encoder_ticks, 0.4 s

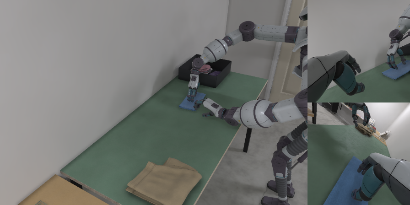R joints 109 6 -122 64 -35 39 110, 750 184 858, 1 2 -100, -12 99 2, 66, tips 21 15 153, 30 101 155, 6 101 155. L joints 98 100 -117 121 102 27 -17, 559 484 967, 64 -24 -73, -75 2 -67, 40, tips 21 -28 154, 30 -88 155, 6 -88 154. Torso joints 501. Base. Camera 28 1832 1905, 47 -71 -52, -84 -54 -2
3291,2118,664,2779,1655,2487,3295,66,21,15,153,30,101,155,6,101,155,3168,3188,714,3420,3203,2353,1858,40,21,-28,154,30,-88,155,6,-88,154,501,0,0,2048

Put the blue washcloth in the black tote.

3288,2116,664,2774,1655,2487,3293,66,21,15,153,30,101,155,6,102,155,3167,3188,714,3419,3202,2353,1858,40,21,-28,154,30,-88,155,6,-88,154,501,0,0,2048
